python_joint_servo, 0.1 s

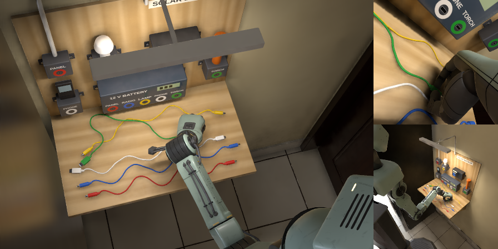R joints 11 7 92 -32 -73 34, 573 -199 900, -12 -18 -98, 69 -73 5, 0, tips 22 42 129, 25 66 131, 8 52 87, -14 49 77. Torso joints 789. Base. Camera 134 317 2405, 29 -32 -90, -64 -76 7
arm.servo_j([0.190, 0.122, 1.609, -0.566, -1.268, 0.601])
arm.gripper.move(0.000)
arm.move_thumb(0.022, 0.042, 0.129)
arm.move_index(0.025, 0.066, 0.131)
arm.move_middle(0.008, 0.052, 0.087)
arm.move_ring(-0.014, 0.049, 0.077)
torso.move(0.789)
base.move(0.000, 0.000, 0.000)

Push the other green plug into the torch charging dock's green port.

arm.servo_j([0.190, 0.122, 1.611, -0.566, -1.271, 0.599])
arm.move_thumb(0.023, 0.052, 0.124)
arm.move_index(0.027, 0.056, 0.126)
arm.move_middle(0.008, 0.052, 0.083)
arm.move_ring(-0.014, 0.049, 0.074)
base.move(0.000, 0.000, 0.001)
